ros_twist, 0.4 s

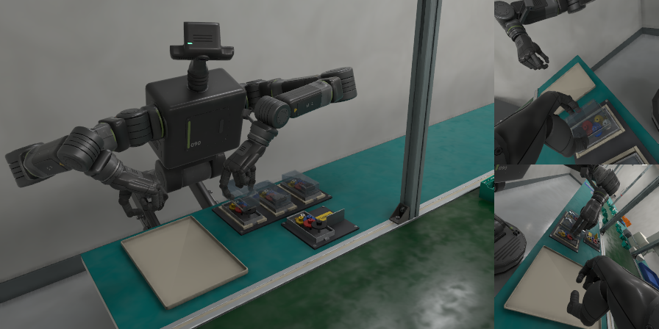R 499 -345 121, 0 0 -100, 17 98 0, 7, tips 18 31 107, 18 63 108, 6 43 74, -10 40 66, -21 39 60. L 471 -81 81, 1 0 -100, 0 100 0, 46, tips 16 -17 124, 24 -77 125, 6 -77 125, -10 -42 56, -22 -41 51. Base. Camera 1400 -604 661, -78 46 -43, 54 84 -7

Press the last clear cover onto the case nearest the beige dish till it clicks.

right_twist: {linear: {x: 0.000, y: 0.000, z: 0.000}, angular: {x: 0.00, y: 0.00, z: 0.00}}
right_gripper: {position: 0.006}
right_thumb: {thumb_x: 0.000, thumb_y: 0.000, thumb_z: 0.000}
right_index: {index_x: 0.000, index_y: 0.000, index_z: 0.000}
right_middle: {middle_x: 0.000, middle_y: 0.000, middle_z: 0.000}
right_ring: {ring_x: 0.000, ring_y: 0.000, ring_z: 0.000}
right_little: {little_x: 0.000, little_y: 0.000, little_z: 0.000}
left_twist: {linear: {x: -0.002, y: -0.002, z: -0.011}, angular: {x: 0.00, y: 0.00, z: 0.00}}
left_gripper: {position: 0.031}
left_thumb: {thumb_x: 0.000, thumb_y: 0.000, thumb_z: 0.000}
left_index: {index_x: 0.000, index_y: 0.000, index_z: 0.000}
left_middle: {middle_x: 0.000, middle_y: 0.000, middle_z: 0.000}
left_ring: {ring_x: 0.000, ring_y: 0.000, ring_z: 0.000}
left_little: {little_x: 0.000, little_y: 0.000, little_z: 0.000}
cmd_vel: {linear: {x: 0.000, y: 0.000}, angular: {z: 0.000}}
